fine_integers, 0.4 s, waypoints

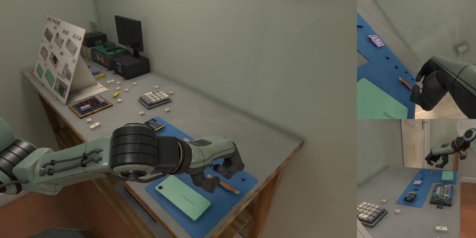R 395 -529 39, 23 -37 -90, 93 -18 31, 3, tips 22 40 129, 24 73 131, 8 52 90, -13 48 79. Camera 40 -660 461, 67 48 -56, 58 -82 -2
39532,-52911,3917,21199,16646,-680,288,2245,4046,12895,2445,7258,13054,769,5230,8971,-1339,4832,7942

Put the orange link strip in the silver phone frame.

40614,-55478,3409,20727,17020,-995,260,2231,4116,12842,2419,7198,12986,738,5229,8939,-1289,4827,7945
